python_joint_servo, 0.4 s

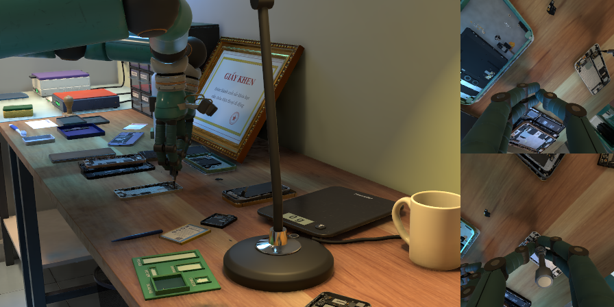R joints 118 54 -93 99 96 -74 -155, 514 -98 63, 1 0 -100, -71 -70 0, 3, tips 0 -10 145, 12 9 146, -12 12 145. L joints 105 33 -73 58 -79 91 -91, 563 42 38, -28 -12 -95, -70 -65 29, 0, tips 0 6 145, 12 -4 146, -12 -3 146. Torso joints 382. Base. Camera 71 -1256 391, 43 87 -25, 90 -45 -2
right.servo_j([2.052, 0.934, -1.617, 1.729, 1.682, -1.287, -2.703])
right.gripper.move(0.003)
right.move_thumb(0.000, -0.010, 0.145)
right.move_index(0.012, 0.009, 0.146)
right.move_middle(-0.012, 0.012, 0.145)
left.servo_j([1.837, 0.583, -1.277, 1.017, -1.373, 1.587, -1.589])
left.gripper.move(0.000)
left.move_thumb(0.000, 0.006, 0.145)
left.move_index(0.012, -0.004, 0.146)
left.move_middle(-0.012, -0.003, 0.146)
torso.move(0.382)
base.move(0.000, 0.000, 0.000)

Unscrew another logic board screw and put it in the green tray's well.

right.servo_j([2.052, 0.935, -1.617, 1.731, 1.681, -1.288, -2.701])
right.gripper.move(0.000)
right.move_thumb(0.000, 0.011, 0.134)
right.move_index(0.012, -0.002, 0.141)
right.move_middle(-0.012, -0.009, 0.134)
left.move_thumb(0.000, 0.004, 0.144)
left.move_index(0.012, -0.002, 0.145)
left.move_middle(-0.012, -0.002, 0.146)
